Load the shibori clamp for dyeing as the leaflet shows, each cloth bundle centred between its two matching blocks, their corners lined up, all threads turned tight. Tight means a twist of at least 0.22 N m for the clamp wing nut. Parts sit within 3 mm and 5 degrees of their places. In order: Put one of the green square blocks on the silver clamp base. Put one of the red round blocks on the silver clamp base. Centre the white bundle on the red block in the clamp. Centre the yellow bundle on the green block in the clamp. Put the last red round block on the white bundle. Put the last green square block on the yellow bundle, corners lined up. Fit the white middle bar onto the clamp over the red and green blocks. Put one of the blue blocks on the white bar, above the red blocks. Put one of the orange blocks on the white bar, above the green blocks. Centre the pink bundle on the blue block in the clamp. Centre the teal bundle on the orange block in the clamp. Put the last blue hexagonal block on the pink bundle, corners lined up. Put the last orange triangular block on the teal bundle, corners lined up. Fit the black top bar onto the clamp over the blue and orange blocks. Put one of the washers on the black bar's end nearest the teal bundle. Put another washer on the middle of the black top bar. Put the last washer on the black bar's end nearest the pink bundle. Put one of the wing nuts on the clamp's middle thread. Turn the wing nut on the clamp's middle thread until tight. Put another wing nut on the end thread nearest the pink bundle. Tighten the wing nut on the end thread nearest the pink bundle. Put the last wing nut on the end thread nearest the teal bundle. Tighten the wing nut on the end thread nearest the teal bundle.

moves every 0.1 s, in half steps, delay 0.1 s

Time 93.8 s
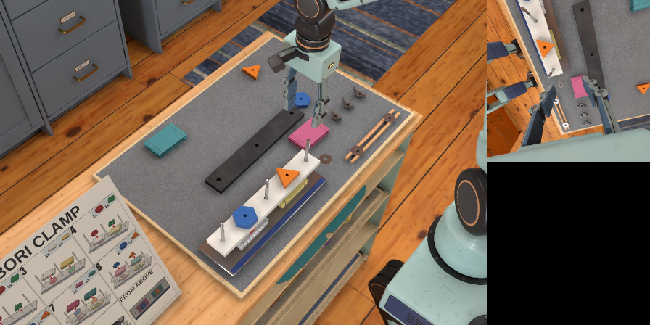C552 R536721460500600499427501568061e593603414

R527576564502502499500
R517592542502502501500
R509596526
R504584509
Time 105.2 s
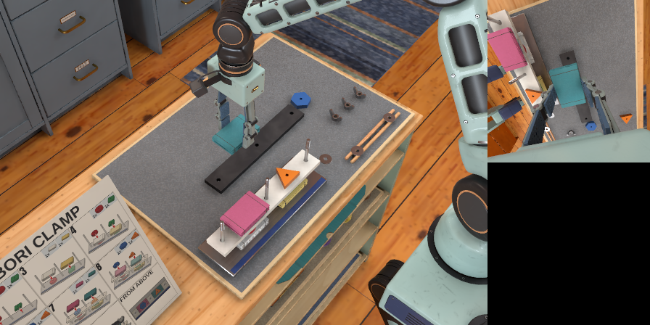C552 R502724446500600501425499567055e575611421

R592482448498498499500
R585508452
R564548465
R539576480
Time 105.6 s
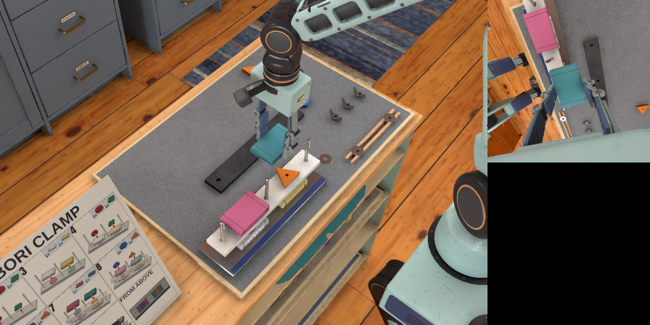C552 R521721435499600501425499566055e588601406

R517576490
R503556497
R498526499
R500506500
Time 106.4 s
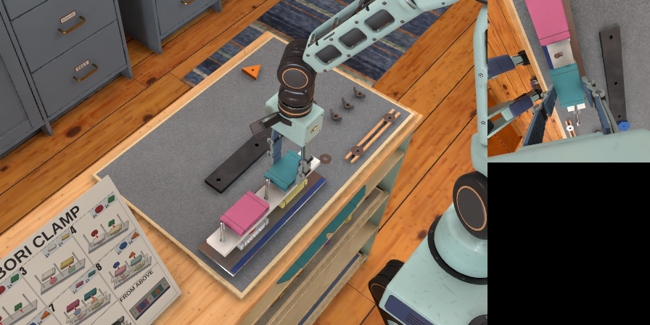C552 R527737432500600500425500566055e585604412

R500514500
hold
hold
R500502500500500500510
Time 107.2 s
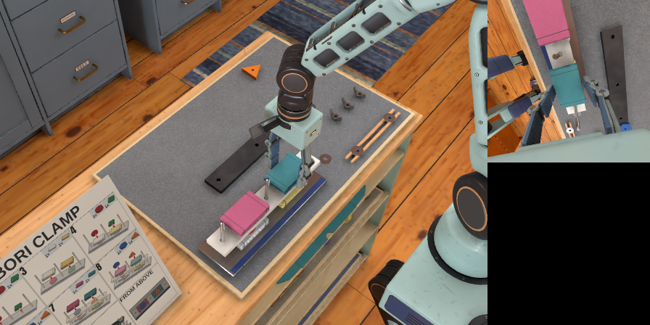C552 R527739432500600500425500566065e583605414

R500456500
R502428509
R503410524500498500500
R508420550499494498500
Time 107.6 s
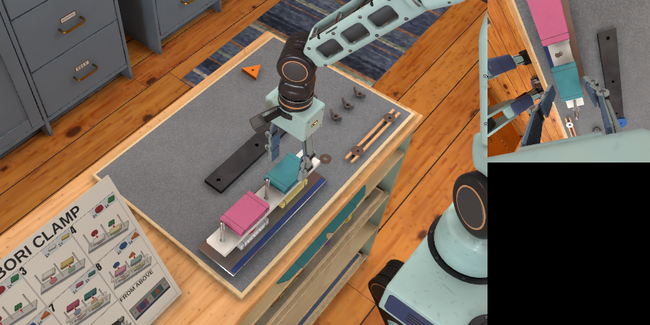C552 R527731433500600500425500566065e587602408

R514444579499490498500e523502515
R519472601498488499500e519514543
R520494610500488500500e512524560
R520510610500488500500
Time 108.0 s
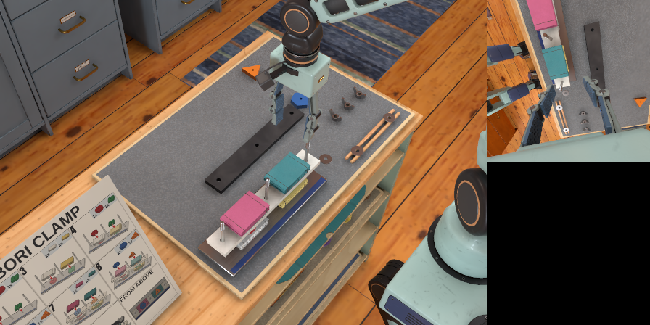C552 R529718448500600500420501561065e593601409

R520514612500488500500
R520514610502488501500
R521514608502488501500
R521518608502488501500
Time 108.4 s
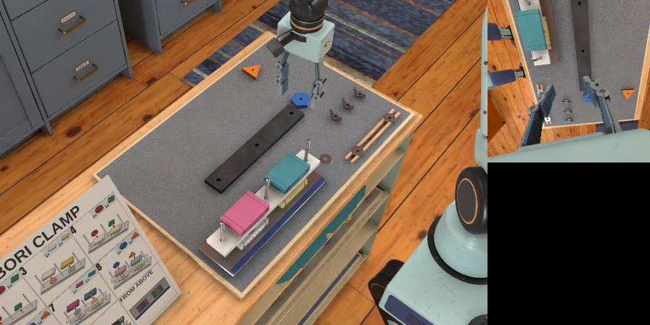C552 R534720472500600499415501553065e594609424

R521524608502488501500
R517540599502490501500
R515560584502492501500
R509580561502494501500
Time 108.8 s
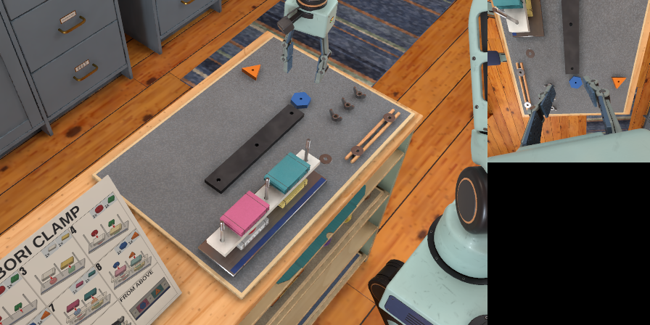C552 R538726495500600499411501545065e595620439

R505594539502496501500
R501590517
R499578504504498499500
R498552499
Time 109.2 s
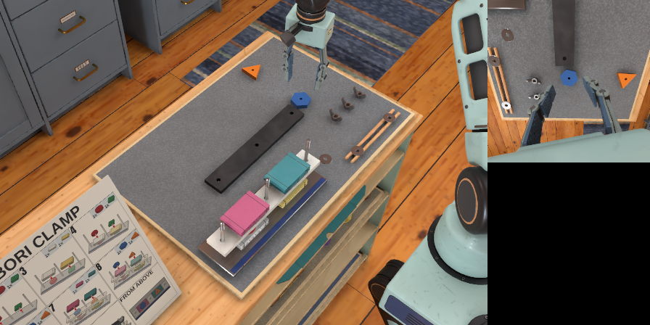C552 R540744504500600498409501542065e593632449

R498522499502500501500
hold
hold
hold
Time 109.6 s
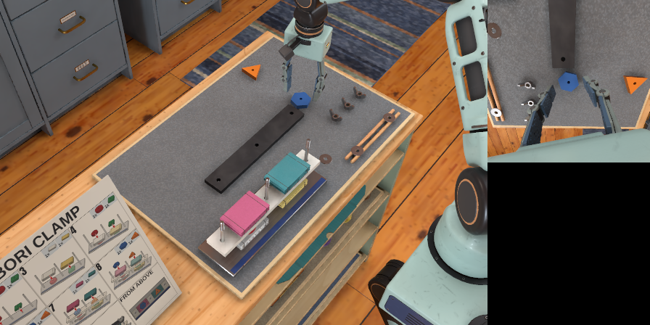C552 R540751504501600500409501542065e591635451

hold
R501512498500500500494
R501526498
R500532500
R500528500
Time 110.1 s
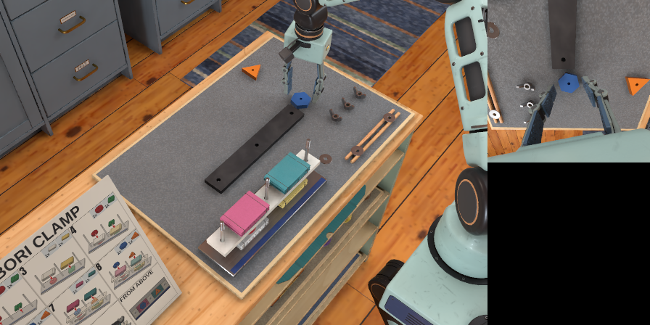C552 R540754504501600500409501542059e591636451

R500518500
hold
hold
hold
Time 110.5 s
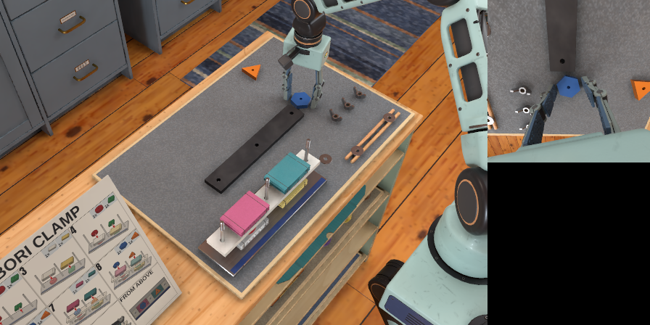C552 R540758504501600500409501542059e590638452

R500500500500500500460
R500500500500500500460
R500500500500500500460
R500500500500500500460
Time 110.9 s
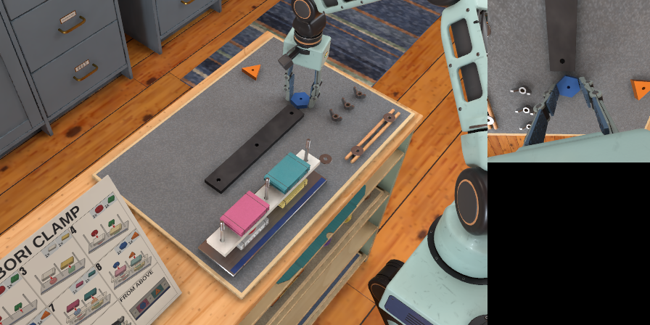C552 R540758504501600500409501542044e590638452

R500500500500500500490
R500500500500500500490
R500484500500500500490
R500458500
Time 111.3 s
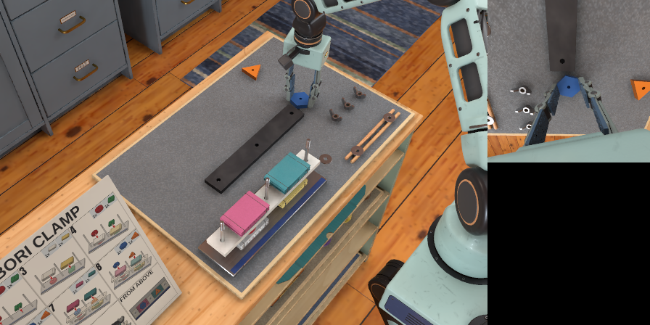C552 R540758504501600500409501542044e590638452

R500428494
R495408482500502500500e516452467
R485406460500504500500e512444460
R477418437498506499500
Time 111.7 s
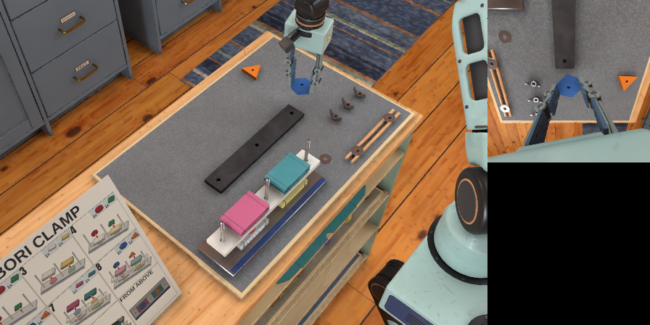C552 R539741501500600501410500543044e593630447

R470440418498506499500
R465460405498506499500
R465474398498508499500
R463478398498508499500
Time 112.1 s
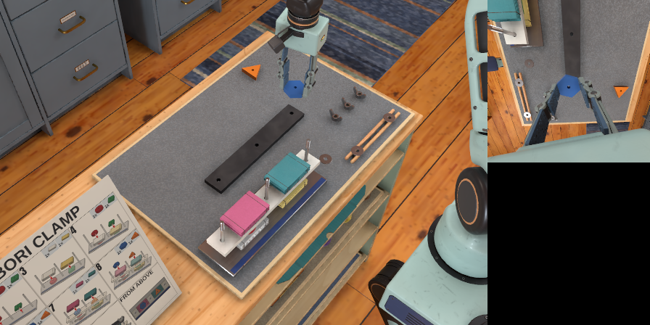C552 R532729483500600501412500547044e592618436

R461480397498508499500
R463480398498508499500
R463480398498510499500
R462480395498510499500
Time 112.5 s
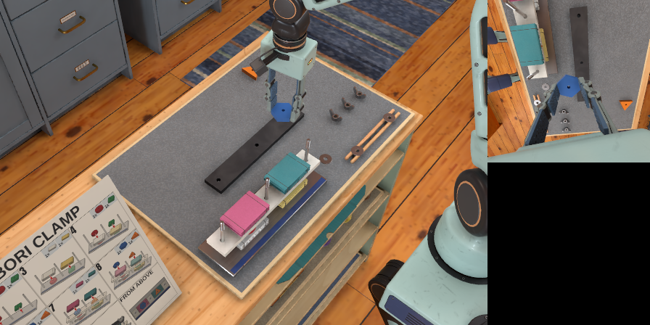C552 R524725461500600501415500553044e589609424

R462480395498508499500
R463480398498508499500
R463480398498508499500
R463480398498508499500
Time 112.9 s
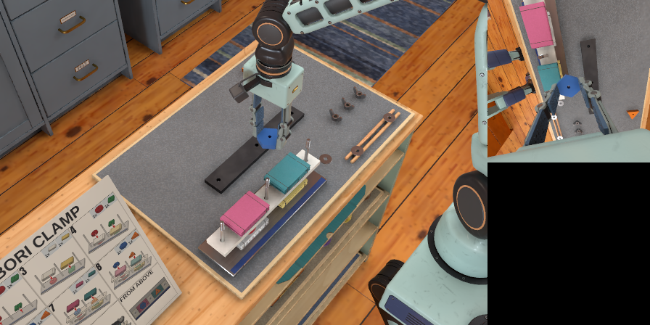C552 R516720438501600500419500559044e585604412

R463484398499508502500
R464492396498508501500
R467516407498508499500
R470548423498506499500
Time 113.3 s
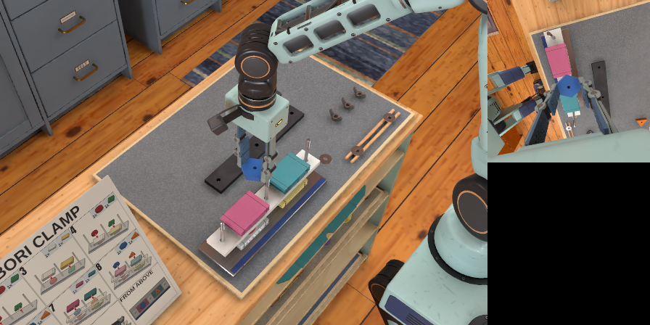C552 R508718416501600500423500564044e582601404

R480566448
R492566477499502502500e465522527
R499548496e479518523
R500522500
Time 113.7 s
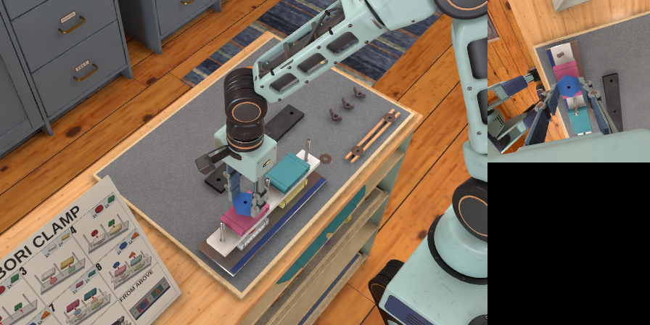C552 R504731406501600500425501566044e573605407

R500504500
hold
hold
R499510502
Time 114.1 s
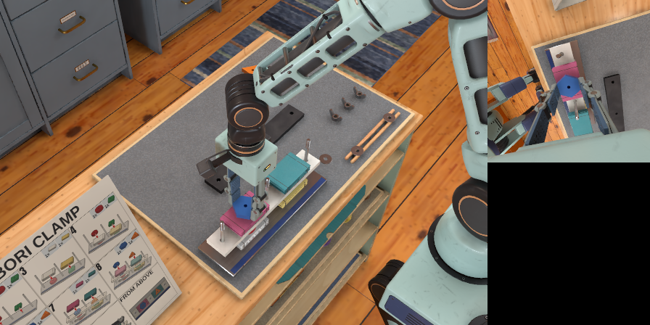C552 R504733406500600500425500566044e572606408

R499518502
hold
hold
hold
R500504500500500500515
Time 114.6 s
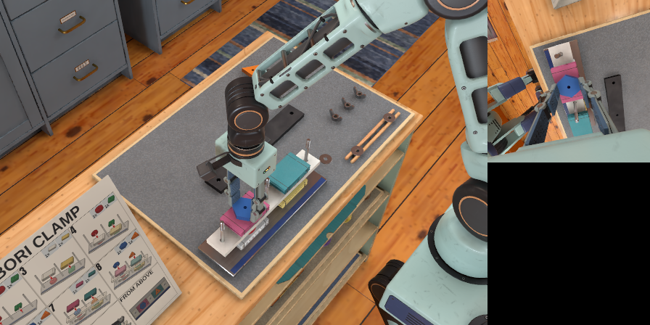C552 R504735407500600500425500566044e571607409

hold
hold
hold
R500484500
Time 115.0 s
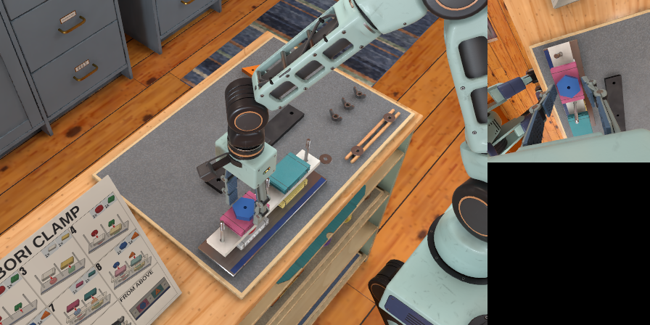C552 R504735407500600500425500566059e570607409

R500456500
R502426507500504500500
R502408521500508500500
R503418547500516500500
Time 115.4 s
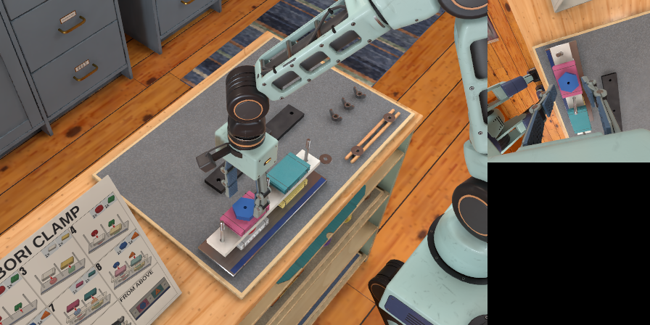C552 R504726407500600500425500566059e575604406

R504448578500528500500
R504484601502538501500
R505512612501542502500
R506528610501540502500
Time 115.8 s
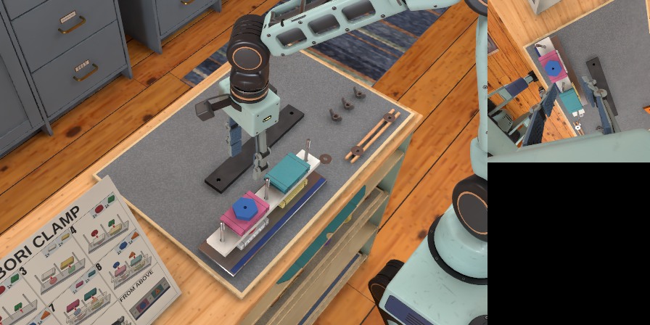C552 R505714423499600501440499580059e581602405

R506532610501540502500
R506534608503540503500
R506534608503540503500
R507532606503540505500
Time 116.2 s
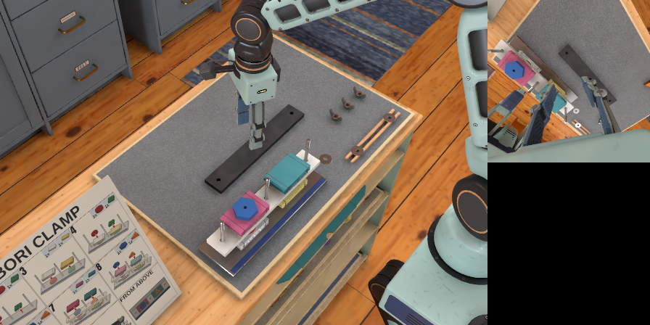C552 R506721446498600502467498594059e578607415

R508532609503540505500
R506532608503540505500
R506532608503540505500
R506532608501540504500
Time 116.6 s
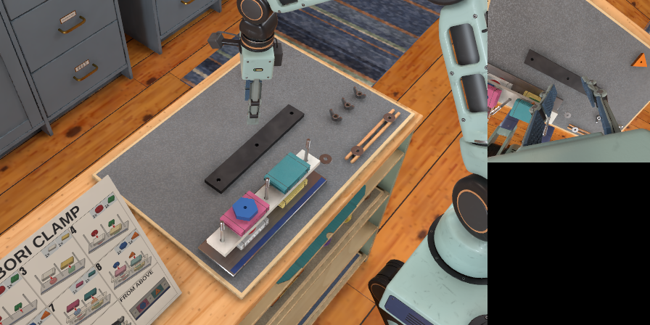C552 R508728470496600503496496600059e575615426

R505532606501540504500
R504534607503540505500
R505532606503540505500e489558551
R506532608503540505500
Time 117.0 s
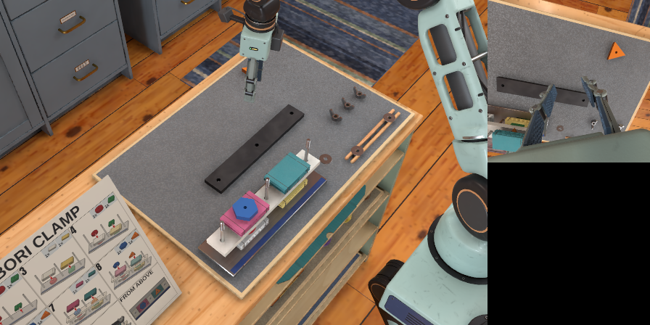C552 R509735493495600505527497596059e571626437

R506532610502540507500
R504534609500540506500
R505536606501540504500
R505540591501534504500
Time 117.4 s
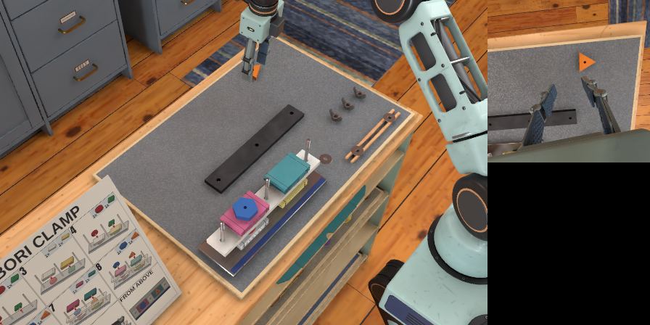C552 R511742517493600506554499584059e568643448

R502542563503524505500
R500532535503512503500
R498514514
R499502504502502501500
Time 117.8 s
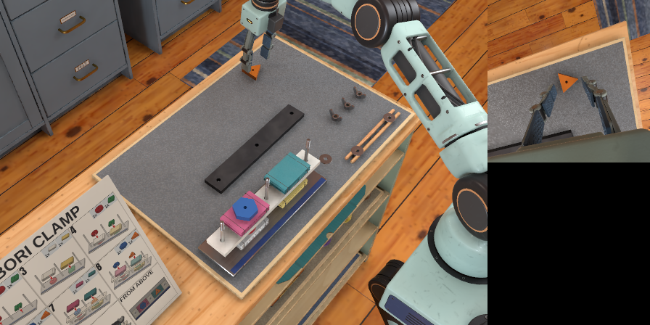C552 R512751531492599507569500572059e565660454

hold
hold
R498512499
R498526499
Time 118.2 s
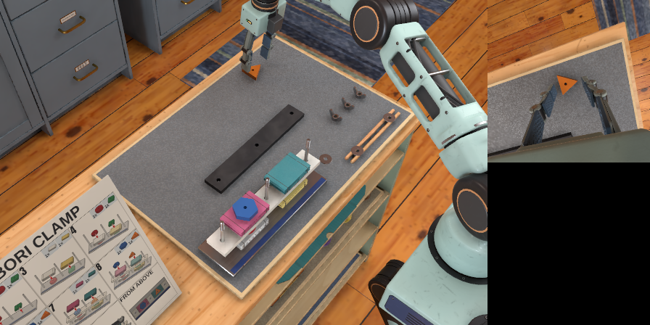C552 R512751531492599508570500572059e565661454

R500534500
R500528500
R500516500
hold
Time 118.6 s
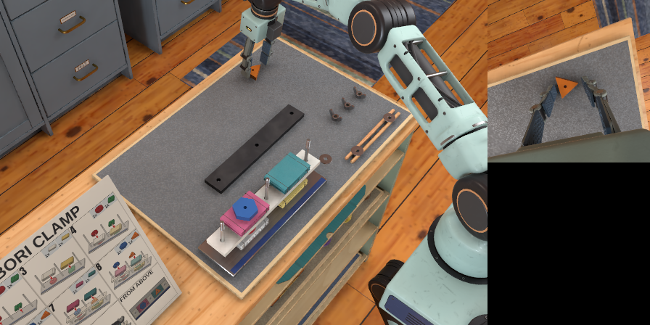C552 R511757531492599508570500572059e564664455

hold
hold
R500500500500500500460
R500500500500500500460
R500500500500500500460
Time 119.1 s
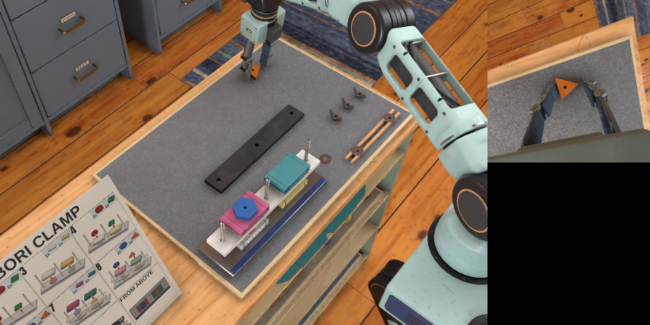C552 R511757531492599508570500572059e564664455

R500500500500500500460
R500500500500500500490
R500500500500500500490
R500484500500500500490
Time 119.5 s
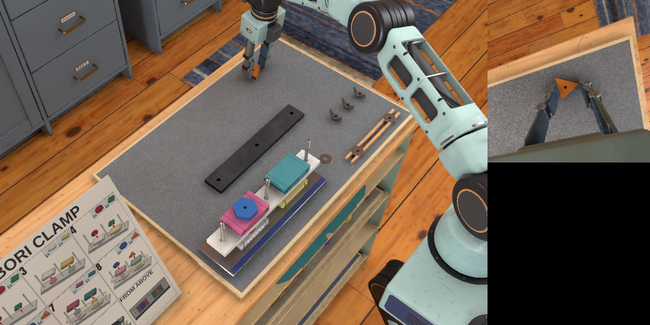C552 R511757531492599508570500572044e564664455

R500458500
R502428492500496500500
R502408480500490500500
R506408458499480498500
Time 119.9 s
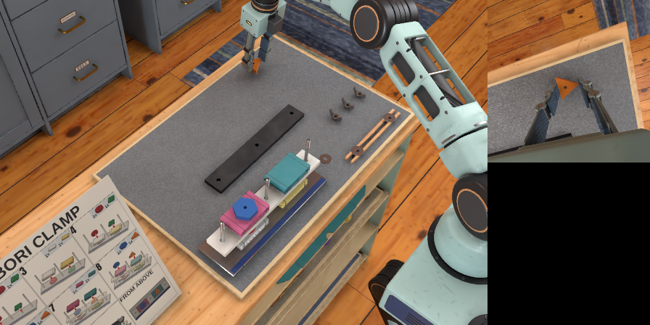C552 R511749531492599509569499573044e565658454

R511422432497468497500
R515446411497458497500
R515466398497452495500
R515482392497450495500
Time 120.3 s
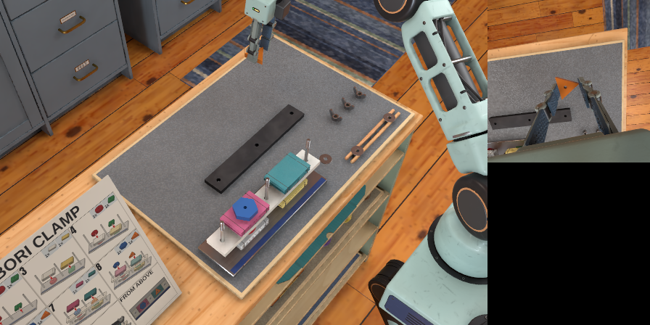C552 R513732517491599506551499586044e571637446

R516488388497448497500
R518488389497446497500e543442460
R517488390496446499500
R515488390496448499500
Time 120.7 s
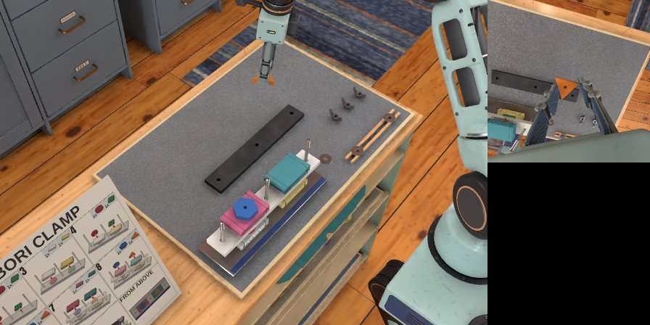C552 R517729494492600503515498599044e580621436

R515488390496448499500
R515488390496446499500
R515490390496446501500
R515490390496448501500
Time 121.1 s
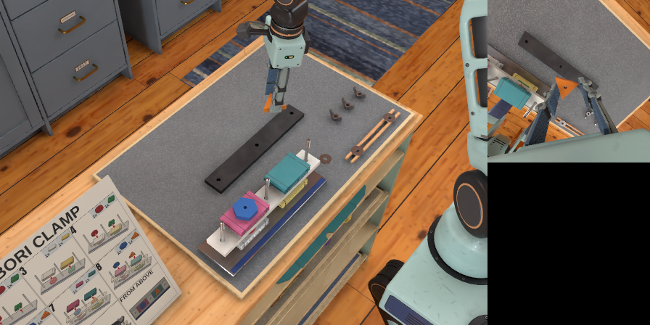C552 R520726470492600498475500597044e587611426

R515490390498448501500
R515496392498448501500
R515508392495448503500
R512526414495458503500
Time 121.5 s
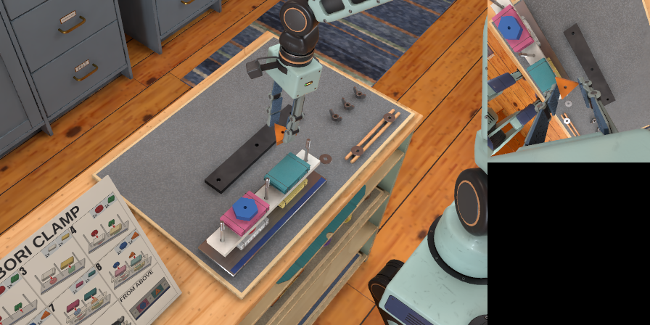C552 R524724446492600494440500580044e592604415

R506542452498478501500
R501540482498490501500
R500522494
R500504500500500500500
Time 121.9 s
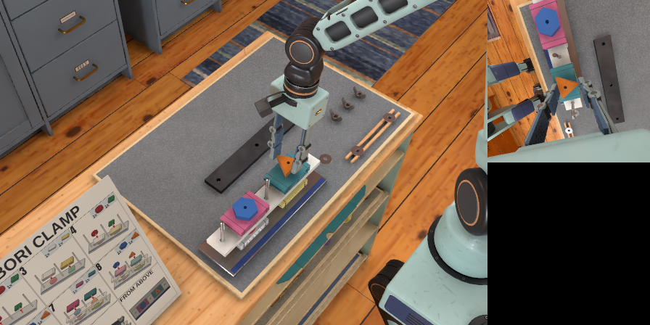C552 R526732434492599491424500565044e592604414

hold
hold
R498510499
R498518499
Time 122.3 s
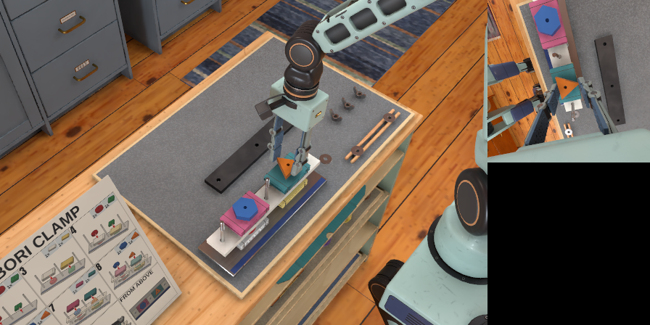C552 R526732434492599491424500565044e592604415

R500514500500498500500
hold
hold
R500504500500500500520
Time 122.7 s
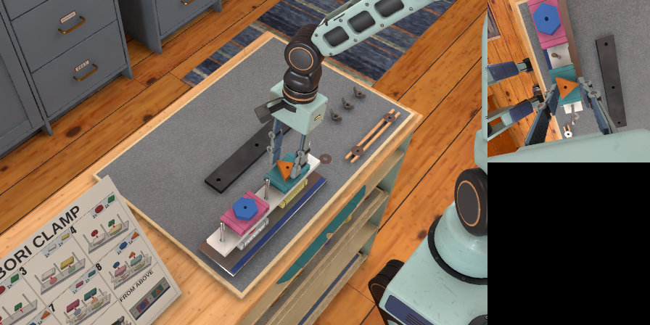C552 R525734433492599490424500565044e591605416

hold
hold
hold
hold
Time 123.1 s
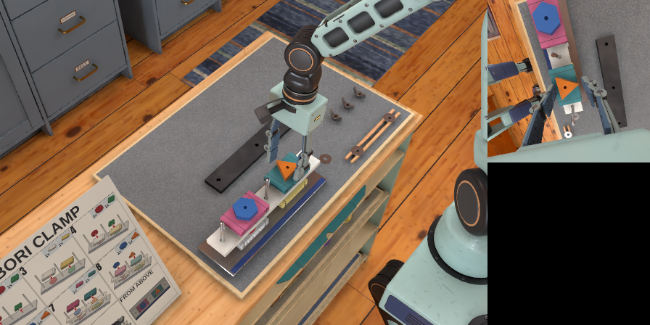C552 R525735433492599490424501565063e591605417

hold
R499484502
R498458506
R487450530502500499500
